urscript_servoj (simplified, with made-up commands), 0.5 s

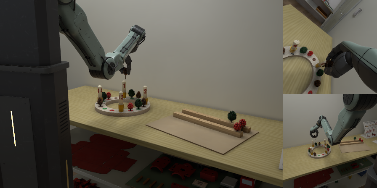R joints 13 34 86 33 -95 -62, 728 -36 202, 16 -7 -98, 56 83 3, 26, tips 20 32 149, 31 77 150, 8 76 150, -13 52 68. Torso joints 647. Base. Camera -813 -559 506, 93 26 -26, 27 -96 1
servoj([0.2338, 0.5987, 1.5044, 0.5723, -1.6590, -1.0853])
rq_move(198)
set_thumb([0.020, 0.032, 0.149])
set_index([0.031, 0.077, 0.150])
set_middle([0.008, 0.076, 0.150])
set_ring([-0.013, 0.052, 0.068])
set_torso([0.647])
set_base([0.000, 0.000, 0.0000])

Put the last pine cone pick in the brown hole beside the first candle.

servoj([0.1317, 0.6332, 1.2544, 0.6071, -1.5192, -1.2615])
rq_move(230)
set_thumb([0.021, 0.042, 0.147])
set_index([0.030, 0.071, 0.149])
set_middle([0.008, 0.073, 0.149])
set_base([0.000, 0.000, -0.0001])
